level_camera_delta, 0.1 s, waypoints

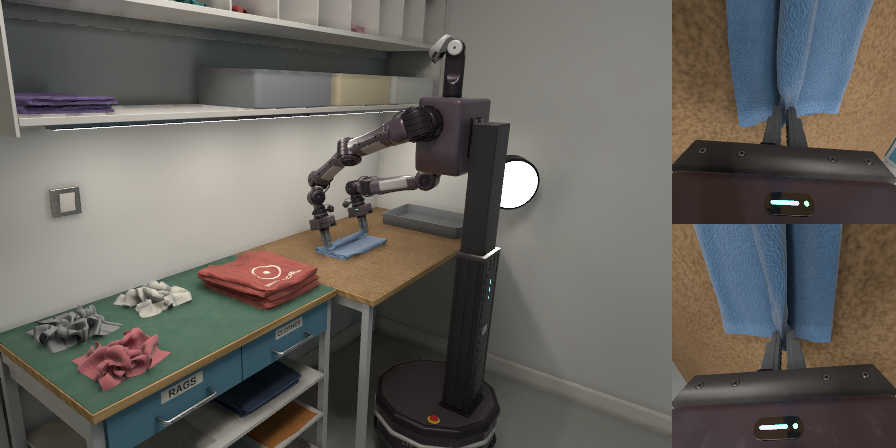R 159 675 2249, 28 94 -20, -75 34 56, 6. L -12 675 2018, 27 94 -20, 75 -34 -56, 6. Base. Camera 1517, 1 28 96, 100 -3 0

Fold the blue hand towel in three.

R501499500500500500497 L502498499500500500498 B500500500
